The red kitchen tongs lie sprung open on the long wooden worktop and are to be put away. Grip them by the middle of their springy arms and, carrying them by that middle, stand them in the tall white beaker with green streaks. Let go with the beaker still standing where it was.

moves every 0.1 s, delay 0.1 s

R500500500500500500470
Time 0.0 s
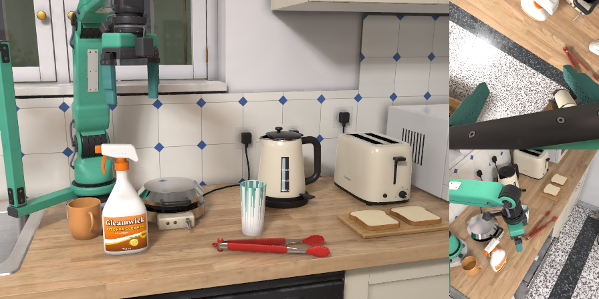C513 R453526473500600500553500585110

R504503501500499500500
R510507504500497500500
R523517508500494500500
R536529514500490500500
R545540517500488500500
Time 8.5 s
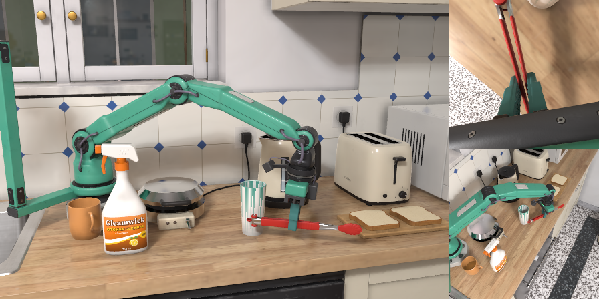C513 R542606506493600503527499596012

R498451502493464485500
R497459504491463485500
R496465505489464484500
R495467506487464484500
R494469507484465484500
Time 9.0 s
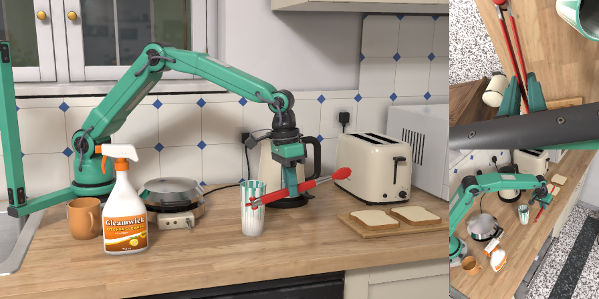C513 R541588507513599494480508598012

R494469508483465485500
R493471508481466486500
R493471509479467487500
R493472509477468487500
R493473509475469488500
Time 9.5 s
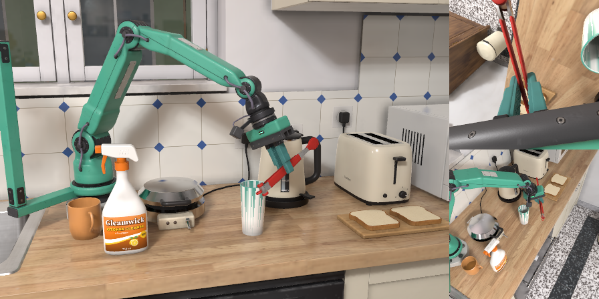C513 R538573511544588482437544564012

R492474508474471489500
R492475507472472489500
R491476507470473489500
R491477506468475490500
R490477506467477491500
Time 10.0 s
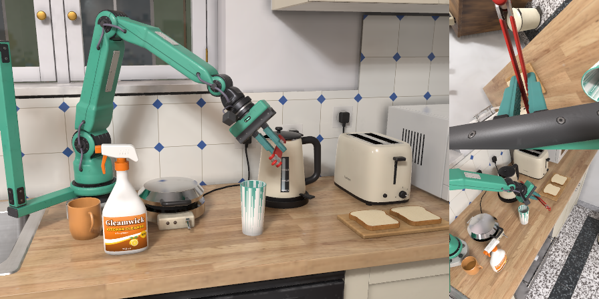C513 R534562514568569474431572508012

R490478506466479491500
R490479506465480491500
R490480506463482492500
R489481506462484492500
R488482507462487492500
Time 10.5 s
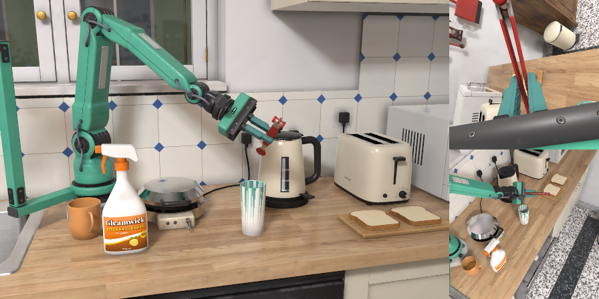C513 R530553516585542468447568450012

R488482507461489491500
R487482507461492491500
R487483507464494491500
R488485507468497491500
R490488506477498492500
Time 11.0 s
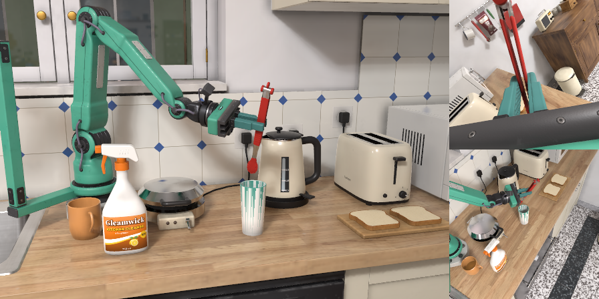C513 R524546519593511465464533413012

R493491504485500494500
R496495502492500496500
R499498501
hold
hold
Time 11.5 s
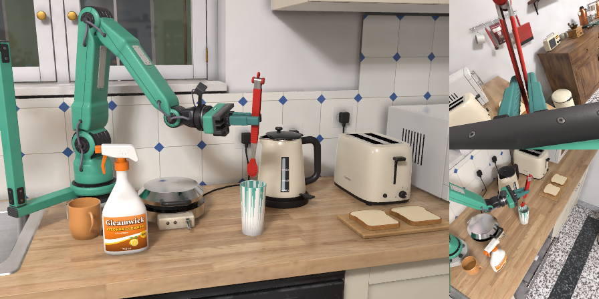C513 R522543521594498465466518408012

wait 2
R501504500
R502511500500500500500
R502524501
R501535501
R500542502
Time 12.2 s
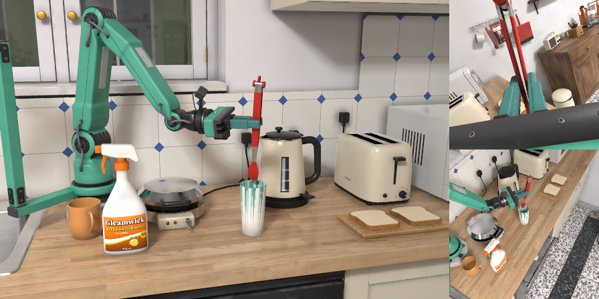C513 R522546521594497466467518408012

R500544502
R500544502500500500500
R500543502
R500541503500499501500
R500538503
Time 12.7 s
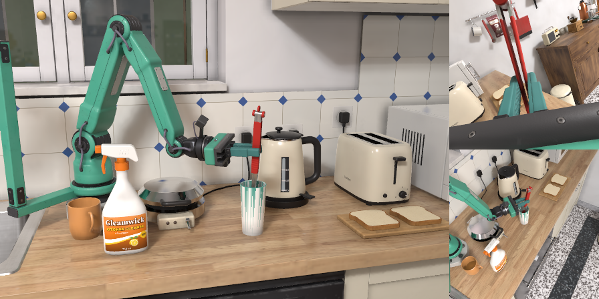C513 R522565521594497466467518407012

R500533502
R500526501
R500518501
R500512501
hold
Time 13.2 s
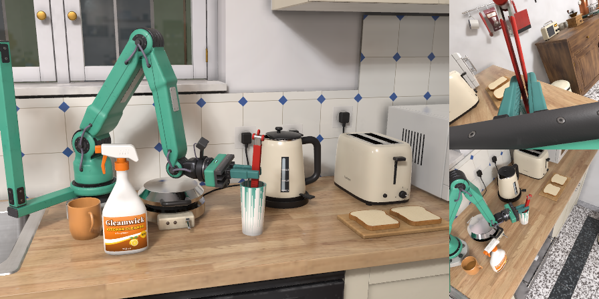C513 R522579522594498467468518407012

hold
hold
R500500500
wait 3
R500500500500500500540
R500500500500500500540
R500500500500500500540
R500500500500500500540
R500500500500500500540
R500500500500500500540
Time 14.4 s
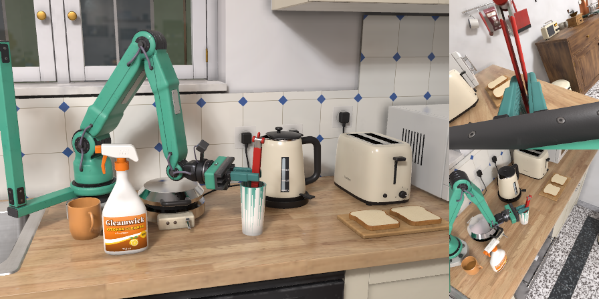C513 R522580522594498467468518407012

R500500500500500500540
R500500500500500500530
hold
hold
hold
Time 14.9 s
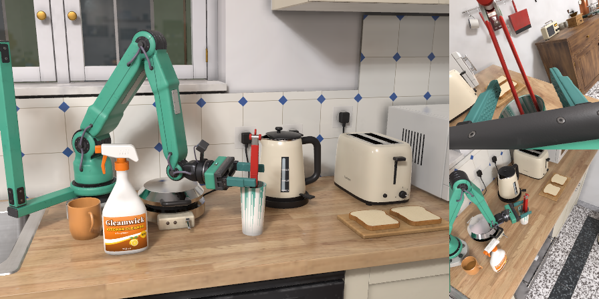C513 R522580522594498467468518407074

R499500500501500502500
R499500501502500504500
R497496501503500509500
R495490502505500514500
R491485503506500517500
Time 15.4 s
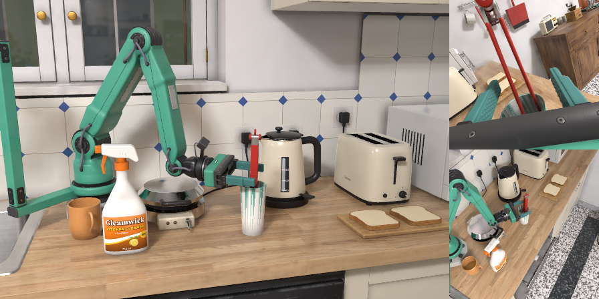C513 R522579523594505467466518408074

R487484505507500519500
R483483506507500519500
R480482507507500519500
R477482508507500520500
R475482509507500520500
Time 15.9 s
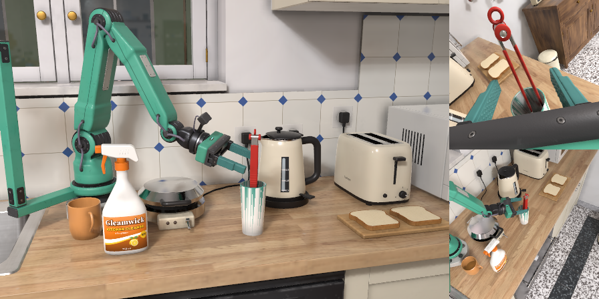C513 R516572524590531468462517409074

R472481510507500520500
R471481511507500519500
R474484509506500516500
R480489507504500512500
R488494504
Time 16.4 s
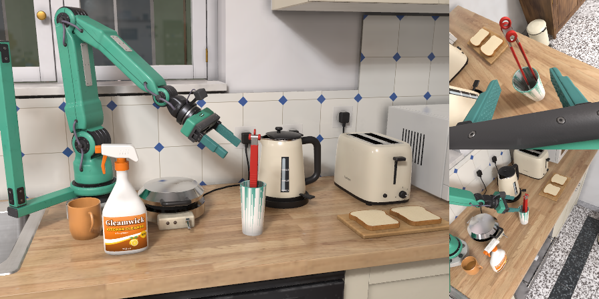C513 R504564529576559473457515411074

hold
hold
hold
hold
hold
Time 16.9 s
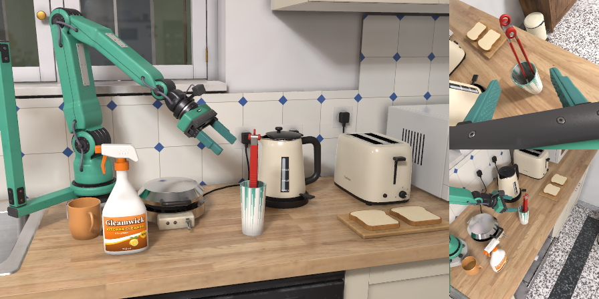C513 R502563530574562474457514411074

hold
hold
hold
hold
hold
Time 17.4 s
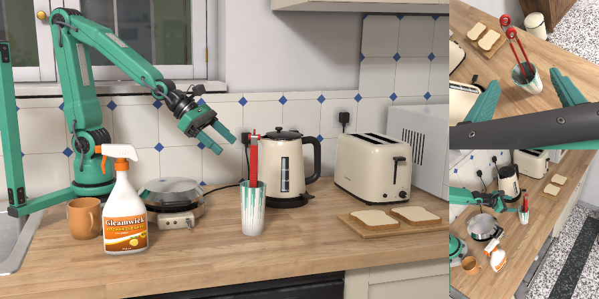C513 R502563530574562474457514411074

done
